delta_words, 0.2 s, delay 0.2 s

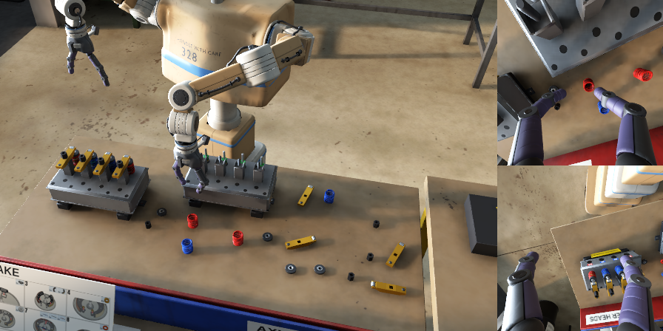R -507 844 1320, 0 100 0, 88 0 -48, 126, tips 0 -74 146, 0 74 147. L -162 1006 992, 0 100 1, 82 1 -57, 44, tips 0 31 146, 0 -30 146. Base. Camera 1142, 0 68 73, 100 -1 0

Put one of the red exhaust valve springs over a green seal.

R right 0 tipaway 0t500500500i500500500 L down 55 near 39 tipnear 1 cw 1 open 1t500500500i500500500 B500500500
